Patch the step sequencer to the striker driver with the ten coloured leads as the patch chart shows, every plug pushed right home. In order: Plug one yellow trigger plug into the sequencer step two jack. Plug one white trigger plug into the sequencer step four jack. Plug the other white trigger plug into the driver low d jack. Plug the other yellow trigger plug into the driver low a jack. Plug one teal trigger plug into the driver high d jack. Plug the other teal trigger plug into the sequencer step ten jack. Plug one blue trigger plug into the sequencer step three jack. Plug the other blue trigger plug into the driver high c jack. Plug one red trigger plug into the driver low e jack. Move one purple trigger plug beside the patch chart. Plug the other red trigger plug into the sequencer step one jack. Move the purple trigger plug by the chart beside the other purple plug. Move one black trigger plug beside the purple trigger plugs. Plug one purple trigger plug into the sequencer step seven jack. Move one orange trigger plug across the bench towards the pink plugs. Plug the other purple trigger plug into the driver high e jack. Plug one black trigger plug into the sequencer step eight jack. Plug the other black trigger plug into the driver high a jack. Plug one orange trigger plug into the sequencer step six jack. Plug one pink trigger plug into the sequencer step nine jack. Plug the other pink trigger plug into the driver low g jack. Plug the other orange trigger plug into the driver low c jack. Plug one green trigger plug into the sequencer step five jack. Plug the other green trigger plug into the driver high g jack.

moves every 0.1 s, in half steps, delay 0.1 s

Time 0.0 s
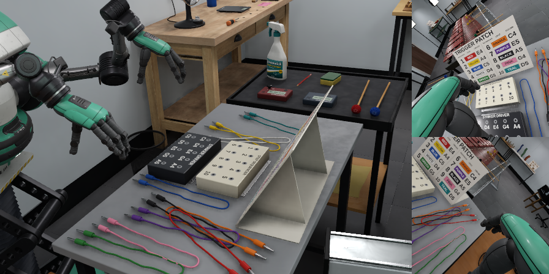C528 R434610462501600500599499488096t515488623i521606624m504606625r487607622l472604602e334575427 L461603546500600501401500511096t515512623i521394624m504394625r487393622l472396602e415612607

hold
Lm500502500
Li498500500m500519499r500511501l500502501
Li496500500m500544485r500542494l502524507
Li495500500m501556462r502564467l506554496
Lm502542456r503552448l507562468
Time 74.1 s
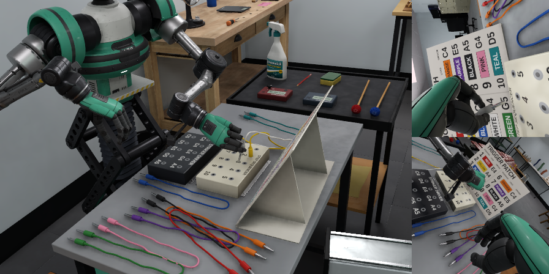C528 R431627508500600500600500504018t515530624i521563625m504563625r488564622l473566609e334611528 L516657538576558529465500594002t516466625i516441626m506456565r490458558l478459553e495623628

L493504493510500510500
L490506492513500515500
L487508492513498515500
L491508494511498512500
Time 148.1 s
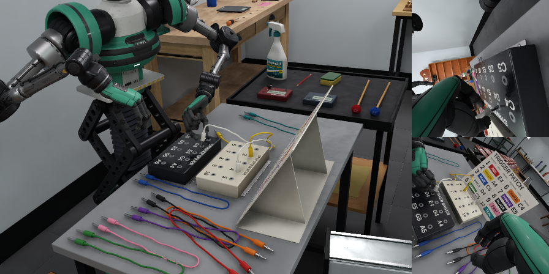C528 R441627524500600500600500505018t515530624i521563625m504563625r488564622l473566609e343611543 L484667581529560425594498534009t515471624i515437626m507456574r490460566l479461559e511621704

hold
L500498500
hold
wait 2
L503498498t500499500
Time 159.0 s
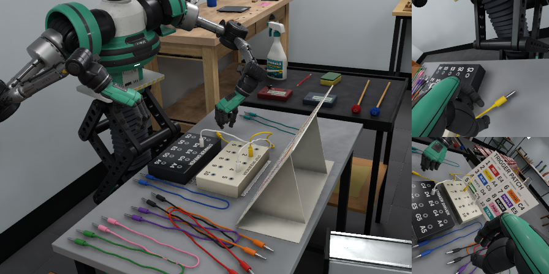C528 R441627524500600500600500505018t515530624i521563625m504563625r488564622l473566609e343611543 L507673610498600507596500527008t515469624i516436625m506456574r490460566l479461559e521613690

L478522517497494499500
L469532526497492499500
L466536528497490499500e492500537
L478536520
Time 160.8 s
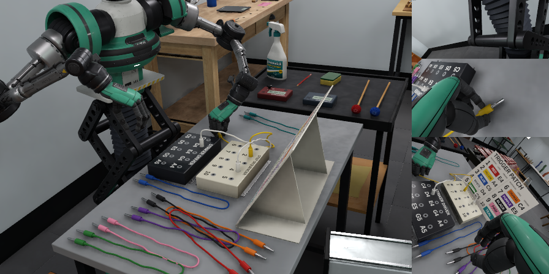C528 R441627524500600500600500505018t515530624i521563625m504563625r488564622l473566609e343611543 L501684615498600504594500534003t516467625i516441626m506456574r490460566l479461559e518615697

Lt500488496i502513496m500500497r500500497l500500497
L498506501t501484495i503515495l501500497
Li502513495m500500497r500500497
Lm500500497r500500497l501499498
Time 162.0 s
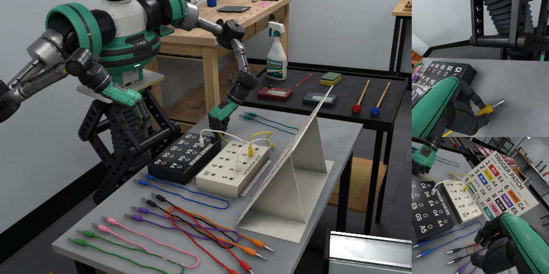C528 R441627524500600500600500505018t515530624i521563625m504563625r488564622l473566609e343611543 L500683616498600505593500537001t515466624i516442625m507456565r490459557l479459552e518614698

L501490502500464500500
L503498501500462500500
L501504502498460501500i502514495r500498499
L500512500498466501500
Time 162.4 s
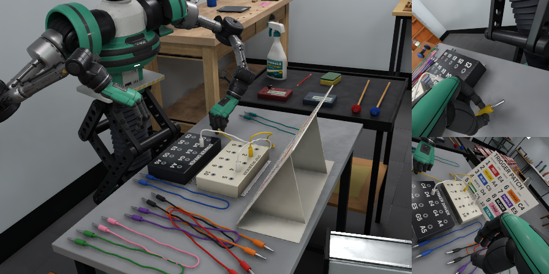C528 R441627524500600500600500505018t515530624i521563625m504563625r488564622l473566609e343611543 L501681616497600504580500560002t515466624i516442625m507455562r490458556l478458551e517612704

L500520500500478500500
L502520499505490504500
L503514498513496513500
L505506494519500521500
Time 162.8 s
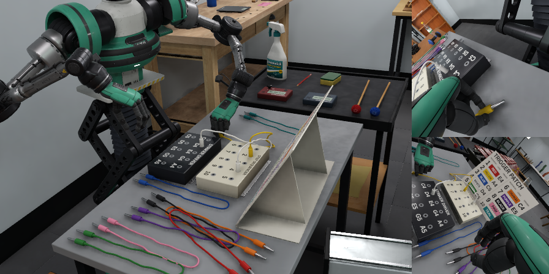C528 R441627524500600500600500505018t515530624i521563625m504563625r488564622l473566609e343611543 L501684616492599508571500571002t515466624i516443625m507455562r490457556l478458551e516613706

L507506493524500525500
L507508493528500527500
L505508494529500528500e510516440
L507508495528502530500
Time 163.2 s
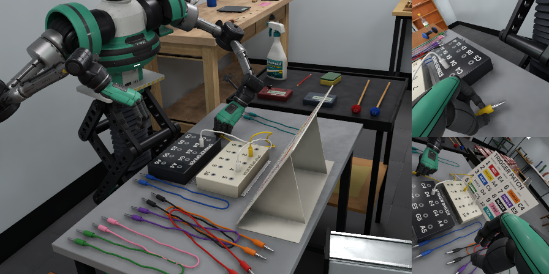C528 R441627524500600500600500505018t515530624i521563625m504563625r488564622l473566609e343611543 L501684615477594523570500571002t516466624i516443625m507455562r490457556l478458551e517616698

L507508495526502528500
L507510495528502527500
L505510494528500527500
L504510495527500525500
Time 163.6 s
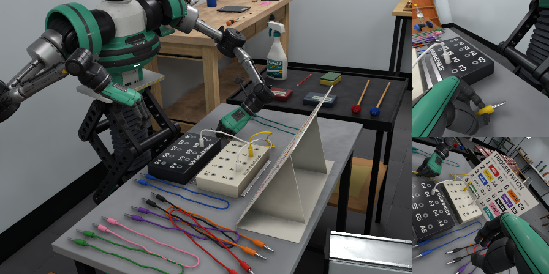C528 R441627524500600500600500505018t515530624i521563625m504563625r488564622l473566609e343611543 L502685614459582541571500571002t516466624i516443625m507455562r490457556l478458551e518619686

L505508497523500523500
L503508498517502518500
hold
hold
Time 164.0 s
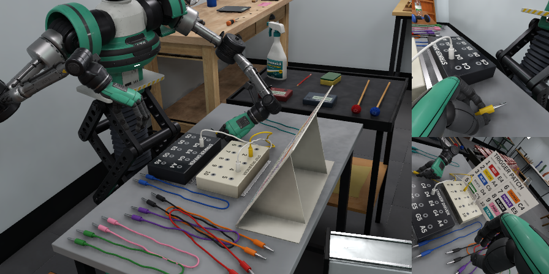C528 R441627524500600500600500505018t515530624i521563625m504563625r488564622l473566609e343611543 L502685614448569551571500571002t517466625i516443625m507455562r490457556l478458551e516622675

hold
L500502500
L500500500
L500496500
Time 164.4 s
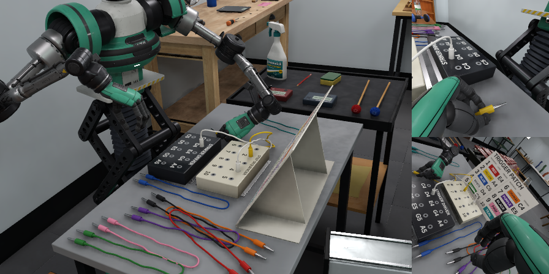C528 R441627524500600500600500505018t515530624i521563625m504563625r488564622l473566609e343611543 L502685614449569551571500571002t517466625i516443625m507455562r490457556l478458551e516622674

L500490500
L500474500
L498458497499500498500
L493444490493502493500
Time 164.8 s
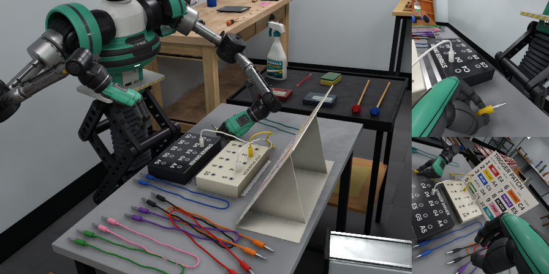C528 R441627524500600500600500505018t515530624i521563625m504563625r488564622l473566609e343611543 L502681614449569552571500570002t516466624i516442626m507455562r490457556l478458551e517621675

L488436482485506486500e518470526
L483432475479508480500
L480432470475508478500
L479434469473508478500
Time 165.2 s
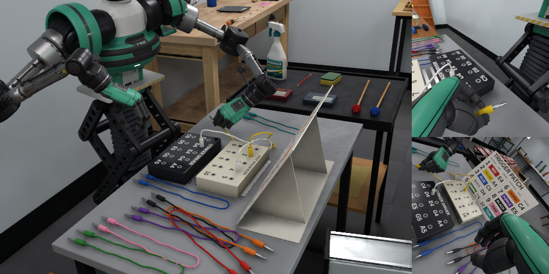C528 R441627524500600500600500505018t515530624i521563625m504563625r488564622l473566609e343611543 L500669609459579545574500567002t515466624i516442626m507455562r490457556l478458551e520616680

L480434468473508478500
L481434469473508478500
L479438469473508478500
L475448464471508479500
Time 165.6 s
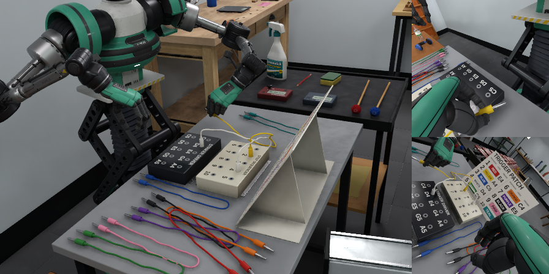C528 R441627524500600500600500505018t515530624i521563625m504563625r488564622l473566609e343611543 L496656602476592530578500563002t515466624i516442626m507455562r490457556l478458551e522611683

L472462456471508479500
L469476448469508480500e503492483
L466488443469510480500
L465494442469510480500
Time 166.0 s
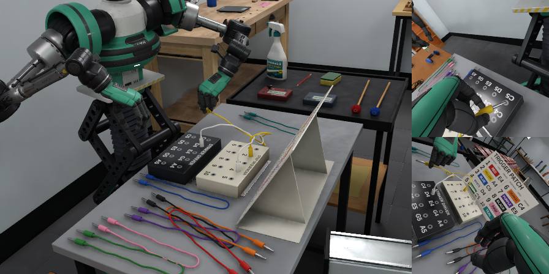C528 R441627524500600500600500505018t515530624i521563625m504563625r488564622l473566609e343611543 L491649592492599510582501558002t515466624i516442626m507455562r490457556l478458551e523609681

L465496442469508480500
L466494443468508481500
L466494443468508481500
L466494443468508481500
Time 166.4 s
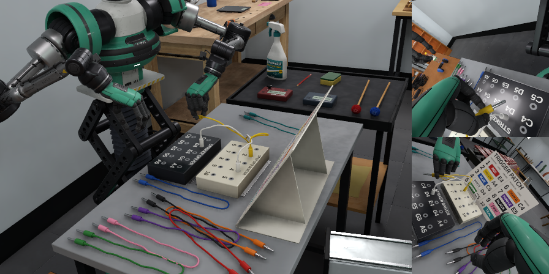C528 R441627524500600500600500505018t515530624i521563625m504563625r488564622l473566609e343611543 L484648577508599485586501551002t516466624i516442626m507455562r490457556l478458551e522611674

L466494443468508481500
L466496443466508482500
L466496443466508482500
L466496443467508484500
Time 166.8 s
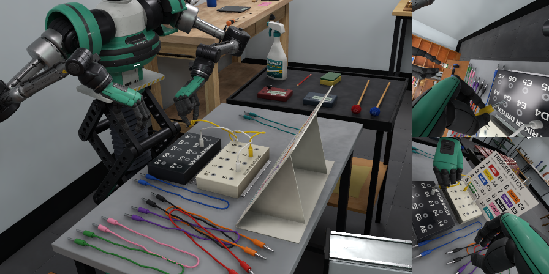C528 R441627524500600500600500505018t515530624i521563625m504563625r488564622l473566609e343611543 L478647566517592465588501547002t516466624i516442626m507455562r490457556l478458551e521613669

L466496443467510484500
L469498444465510485500
L470504445465508485500
L477522455467506487500
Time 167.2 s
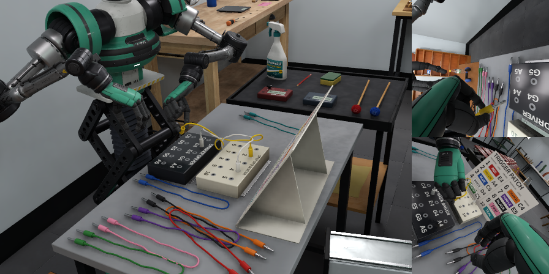C528 R441627524500600500600500505018t515530624i521563625m504563625r488564622l473566609e343611543 L471646553524579443592501540002t516466624i516442626m507455562r490457556l478458551e517617664

L482540466470506489500
L489544481477506491500
L494536492484504494500
L499520498492502496500
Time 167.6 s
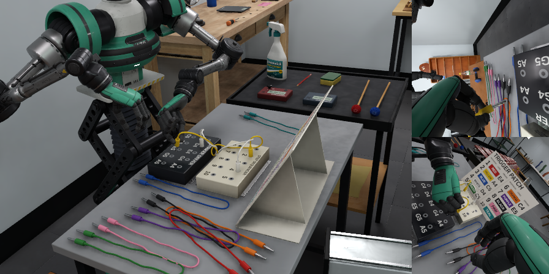C528 R441627524500600500600500505018t515530624i521563625m504563625r488564622l473566609e343611543 L468653546526565429593502536002t516466624i516442626m507455562r490457556l478458551e513623663

hold
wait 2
Lt499485495i502515495
hold
hold
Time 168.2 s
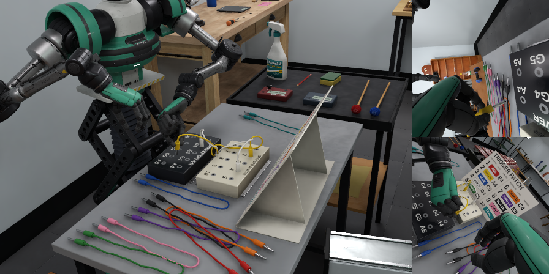C528 R441627524500600500600500505018t515530624i521563625m504563625r488564622l473566609e343611543 L468654546527563427593501536002t516466624i516442626m507455562r490457556l478458551e512624664

hold
hold
hold
hold
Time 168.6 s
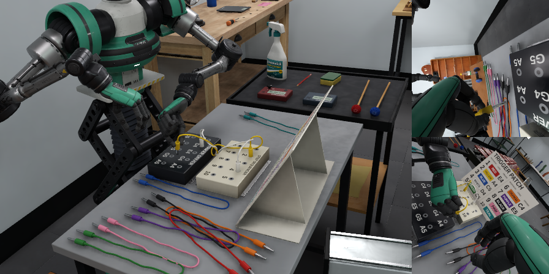C528 R441627524500600500600500505018t515530624i521563625m504563625r488564622l473566609e343611543 L468654546527563427593501536002t515466624i516442626m507455562r490457556l478458551e512624664

hold
hold
hold
hold
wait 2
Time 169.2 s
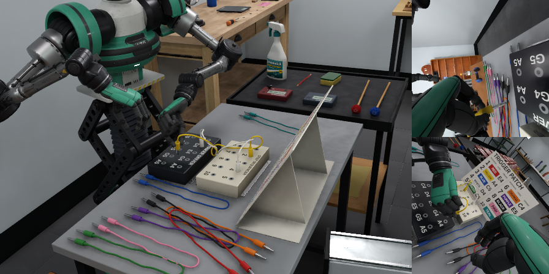C528 R441627524500600500600500505018t515530624i521563625m504563625r488564622l473566609e343611543 L468654546527563427593501536002t515465624i516442626m507455562r490457556l478458551e512624664

hold
hold
hold
hold
hold
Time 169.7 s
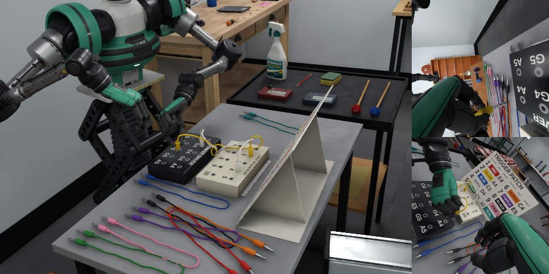C528 R441627524500600500600500505018t515530624i521563625m504563625r488564622l473566609e343611543 L468654546527563427593501536002t515465624i516442626m507455562r490457556l478458551e512624664

hold
hold
hold
hold
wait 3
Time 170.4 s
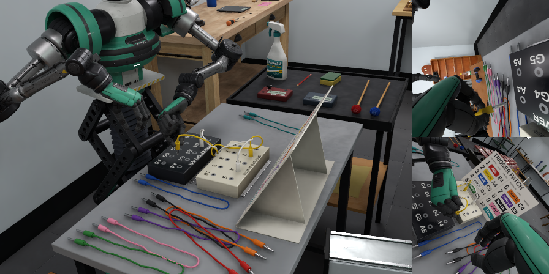C528 R441627524500600500600500505018t515530624i521563625m504563625r488564622l473566609e343611543 L468654546527563427593501536002t515465624i516442626m507455562r490457556l478458551e512624664

hold
hold
hold
hold
L500508500497500499500
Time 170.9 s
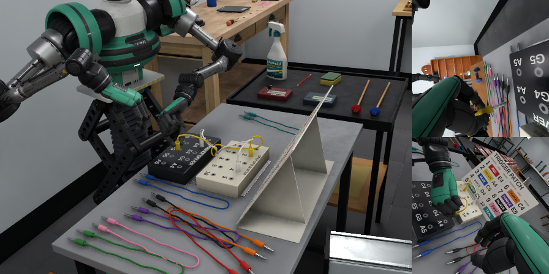C528 R441627524500600500600500505018t515530624i521563625m504563625r488564622l473566609e343611543 L468654546527563427593501536002t515465624i516442626m507455562r490457556l478458551e512624664

L501518502492500498500
L503526501489500498500
L503530501489500498500t502485495i503515494
L503528501491500497500
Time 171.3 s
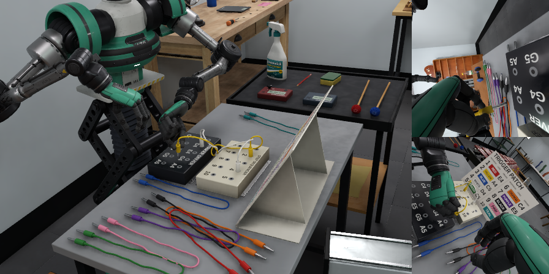C528 R441627524500600500600500505018t515530624i521563625m504563625r488564622l473566609e343611543 L468657546527560425593502535002t515465624i516442626m507455562r490457556l478458551e511626666

L503522501493500497500
L502510499494500499500
L500504500
hold
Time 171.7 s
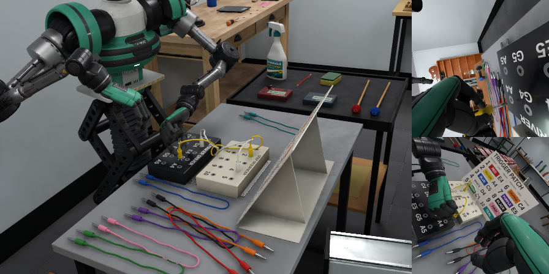C528 R441627524500600500600500505018t515530624i521563625m504563625r488564622l473566609e343611543 L469662546528555421594503535002t515466624i517442626m507455562r490457556l478458551e509629668

hold
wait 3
L502498499
hold
hold
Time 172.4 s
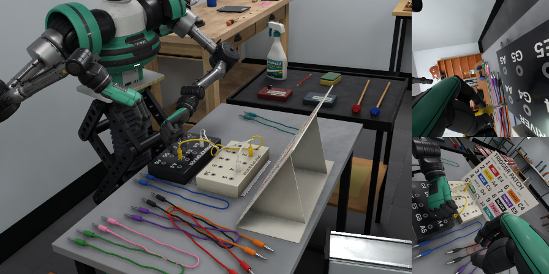C528 R441627524500600500600500505018t515530624i521563625m504563625r488564622l473566609e343611543 L469662546528555421594503535002t515466624i517442626m507455562r490457556l478458551e510628668

hold
L494504495
L490510492
L491514494
L496514498
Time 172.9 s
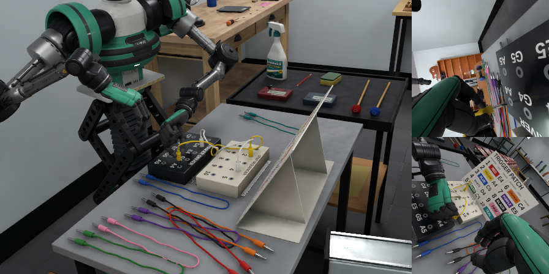C528 R441627524500600500600500505018t515530624i521563625m504563625r488564622l473566609e343611543 L467663545528555421594503535002t515466624i517442626m507455562r490457556l478458551e509629667

L500512500
L501510502
L501508502
Lt504485495
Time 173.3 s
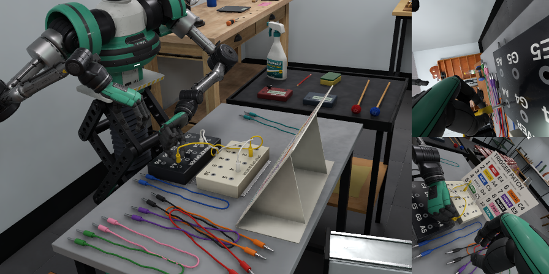C528 R441627524500600500600500505018t515530624i521563625m504563625r488564622l473566609e343611543 L467665544528554421594504535002t514465624i516442626m507455562r490457556l478458551e508630667

hold
hold
L501502502503500501500
L503496501503500505500
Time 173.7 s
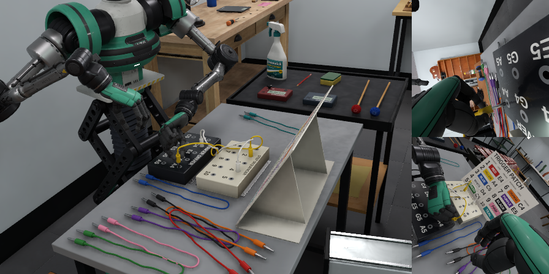C528 R441627524500600500600500505018t515530624i521563625m504563625r488564622l473566609e343611543 L467665544528555421594504535002t515465624i516442626m507455562r490457556l478458551e508630666

L507484500503500512500
L512476499504500519500
L511474498502500518500
L508482497502500513500
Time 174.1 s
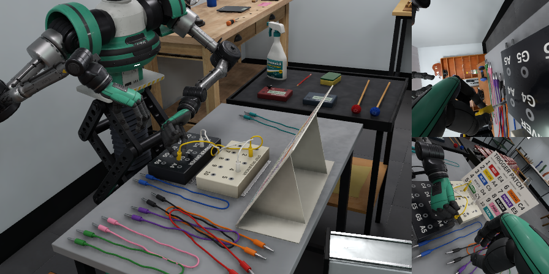C528 R441627524500600500600500505018t515530624i521563625m504563625r488564622l473566609e343611543 L469662544523559422593511536002t517465624i517442626m507455562r490457556l478458551e511627666

L502490499501502509500
hold
hold
hold
